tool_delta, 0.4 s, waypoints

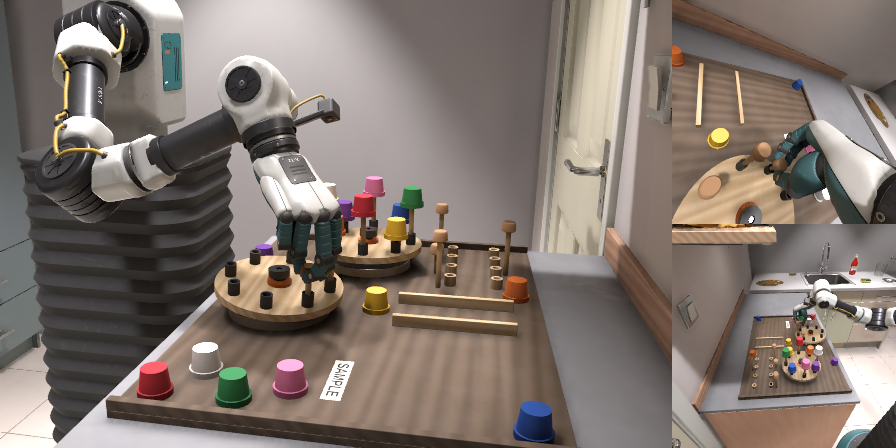R -31 262 759, -5 100 8, 62 9 -78, 10, tips 13 32 124, 24 58 125, 5 57 124, -10 43 56, -22 42 51. Base. Camera 350, 0 26 96, 100 0 0

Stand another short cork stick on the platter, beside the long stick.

R499499522502500500490t505525491i497488496m500490496r500500500l501500500 B500500500
